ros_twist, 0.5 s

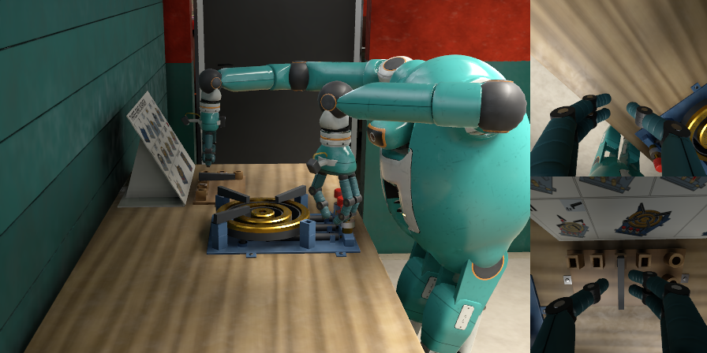R 557 -388 104, 5 -1 -100, -15 -99 0, 27, tips 0 -22 146, 12 21 146, -12 21 147. L 399 331 165, 0 0 -100, 56 -83 0, 21, tips 0 20 145, 12 -18 146, -12 -19 146. Base. Camera 815 1586 628, -20 -94 -28, -98 21 0

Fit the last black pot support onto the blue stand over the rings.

right_twist: {linear: {x: 0.004, y: -0.005, z: -0.007}, angular: {x: 0.00, y: 0.00, z: -0.06}}
right_gripper: {position: 0.027}
right_thumb: {thumb_x: 0.000, thumb_y: 0.000, thumb_z: 0.000}
right_index: {index_x: 0.000, index_y: 0.000, index_z: 0.000}
right_middle: {middle_x: 0.000, middle_y: 0.000, middle_z: 0.000}
left_twist: {linear: {x: 0.000, y: 0.000, z: 0.000}, angular: {x: 0.00, y: 0.00, z: 0.00}}
left_gripper: {position: 0.021}
left_thumb: {thumb_x: 0.000, thumb_y: 0.000, thumb_z: 0.000}
left_index: {index_x: 0.000, index_y: 0.000, index_z: 0.000}
left_middle: {middle_x: 0.000, middle_y: 0.000, middle_z: 0.000}
cmd_vel: {linear: {x: 0.000, y: 0.000}, angular: {z: 0.000}}
